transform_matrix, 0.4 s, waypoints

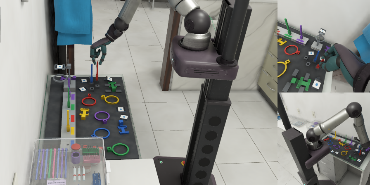R 502 -199 934, 1 31 -95, 100 8 4, 4, tips 15 33 124, 16 59 126, 6 43 74, -10 40 66, -22 39 60. Base. Camera 403 1453 1812, -7 -84 -54, -100 2 9
matrix: -0.084 0.996 0.010 0.502 0.948 0.077 0.309 -0.199 0.307 0.036 -0.951 0.934; gripper: 0.004; thumb: 0.015 0.033 0.124; index: 0.016 0.059 0.126; middle: 0.006 0.043 0.074; ring: -0.010 0.040 0.066; little: -0.022 0.039 0.060
base: 0.000 0.000 0.000

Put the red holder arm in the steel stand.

matrix: -0.083 0.996 0.012 0.502 0.948 0.076 0.308 -0.200 0.306 0.037 -0.951 0.932; gripper: 0.000; thumb: 0.015 0.038 0.124; index: 0.017 0.051 0.125; little: -0.021 0.039 0.059
